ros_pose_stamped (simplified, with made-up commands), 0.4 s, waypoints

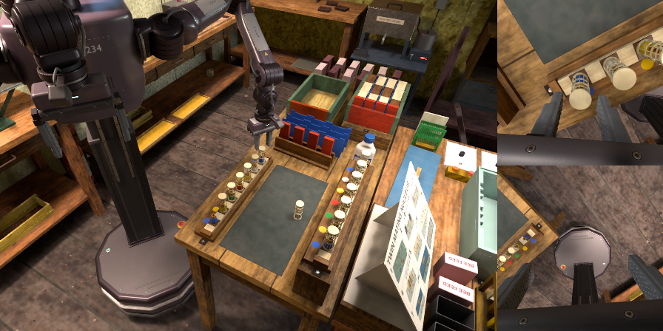R 443 -12 495, 0 0 -100, 0 -100 0, 110. L 173 507 119, 0 0 -100, 5 -100 0, 39. Base. Camera 986 46 864, -66 33 -68, 43 90 2
right_pose: {position: {x: 0.4433, y: -0.0115, z: 0.4948}, orientation: {x: 1.000, y: 0.000, z: -0.001, w: 0.001}}
right_gripper: {position: 0.1100}
left_pose: {position: {x: 0.1730, y: 0.5073, z: 0.1185}, orientation: {x: -1.000, y: -0.025, z: 0.001, w: 0.002}}
left_gripper: {position: 0.0389}
base: {forward: 0.0000, left: 0.0000, turn_left: 0.000}

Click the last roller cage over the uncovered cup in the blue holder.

right_pose: {position: {x: 0.4433, y: -0.0116, z: 0.4946}, orientation: {x: 1.000, y: 0.000, z: -0.001, w: 0.002}}
left_pose: {position: {x: 0.2300, y: 0.5073, z: 0.1456}, orientation: {x: -0.999, y: -0.041, z: 0.000, w: 0.002}}
base: {forward: 0.0000, left: -0.0001, turn_left: 0.000}
